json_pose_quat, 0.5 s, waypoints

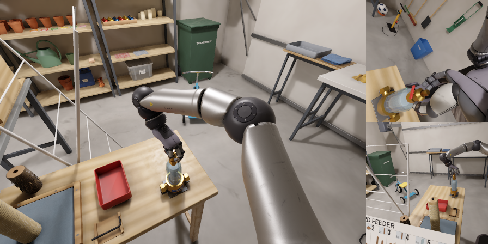R 476 -87 212, 0 1 -100, -86 -50 -1, 34, tips 13 16 104, 20 63 105, 5 63 105, -8 34 56. Base. Camera 133 -24 653, 73 -21 -66, -28 -96 0
{"arm": {"position": [0.476, -0.087, 0.212], "rotation": [0.006, -0.867, 0.499, 0.003], "gripper": 0.034, "thumb": [0.013, 0.016, 0.104], "index": [0.020, 0.063, 0.105], "middle": [0.005, 0.063, 0.105], "ring": [-0.008, 0.034, 0.056]}, "base": [0.000, 0.000, 0.000]}

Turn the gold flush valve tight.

{"arm": {"position": [0.476, -0.088, 0.181], "rotation": [0.003, -0.939, 0.344, 0.002], "gripper": 0.035, "middle": [0.005, 0.062, 0.105], "ring": [-0.008, 0.034, 0.055]}}
